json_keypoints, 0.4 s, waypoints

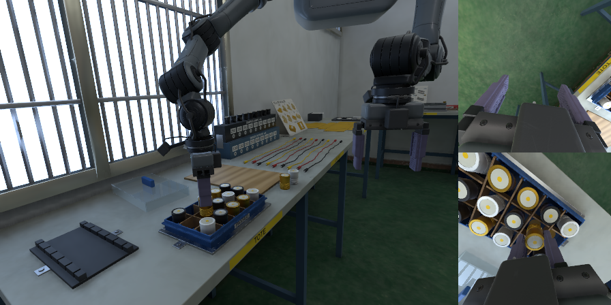R 483 -364 78, 0 1 -100, 91 42 0, 34. L 463 33 170, 0 0 -100, 0 -100 0, 94. Base. Camera 1025 -135 332, -93 -27 -24, -27 96 -6
{"right": {"points": [483.0, -364.9, 198.2, 458.5, -375.7, 78.1, 507.6, -352.7, 78.3]}, "left": {"points": [462.9, 33.1, 290.4, 462.9, -23.9, 170.4, 462.9, 90.1, 170.4]}, "base": [0.0, 0.0, 0.000]}

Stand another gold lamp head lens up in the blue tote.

{"right": {"points": [483.4, -365.0, 171.7, 454.5, -378.0, 51.6, 512.7, -350.7, 51.8]}, "left": {"points": [463.6, 33.2, 290.6, 463.6, -23.8, 170.6, 463.6, 90.2, 170.6]}, "base": [0.0, -0.4, 0.000]}
